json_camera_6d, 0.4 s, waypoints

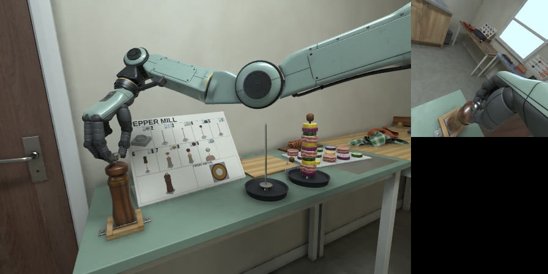R -229 41 502, 6 98 19, -59 18 -78, 15, tips 20 38 148, 31 73 150, 8 71 150, -14 52 67. Base. Camera 325, -6 -98 -19
{"arm": {"position": [-0.229, 0.041, 0.502], "rotation": [0.804, 0.064, -0.591, -0.592, 0.184, -0.785], "gripper": 0.015, "thumb": [0.020, 0.038, 0.148], "index": [0.031, 0.073, 0.150], "middle": [0.008, 0.071, 0.150], "ring": [-0.014, 0.052, 0.067]}, "base": [0.000, 0.000, 0.000]}

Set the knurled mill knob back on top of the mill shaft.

{"arm": {"position": [-0.229, 0.041, 0.502], "rotation": [0.804, 0.064, -0.591, -0.592, 0.184, -0.785], "gripper": 0.016, "thumb": [0.020, 0.037, 0.148], "index": [0.031, 0.075, 0.150], "middle": [0.008, 0.072, 0.150], "ring": [-0.014, 0.052, 0.067]}, "base": [0.000, 0.000, 0.000]}
